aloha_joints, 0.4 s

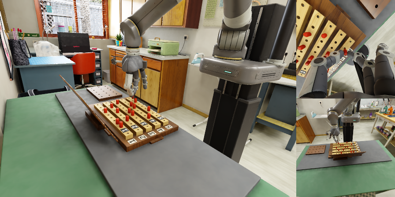R joints -35 54 -65 116 41 64 58, 508 -143 99, -5 -5 -100, -73 -68 7, 7, tips 0 -17 175, 30 102 174, 0 14 178, -30 93 177. Torso joints 845. Camera 817 528 362, -47 -80 -37, -87 49 6
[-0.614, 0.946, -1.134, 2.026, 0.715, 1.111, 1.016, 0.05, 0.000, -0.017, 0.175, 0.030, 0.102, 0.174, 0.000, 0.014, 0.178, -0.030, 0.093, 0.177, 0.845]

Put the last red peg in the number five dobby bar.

[-0.608, 0.955, -1.124, 2.026, 0.730, 1.103, 1.014, 0.00, 0.000, -0.004, 0.171, 0.030, 0.107, 0.171, 0.000, -0.007, 0.168, -0.030, 0.094, 0.177, 0.845]
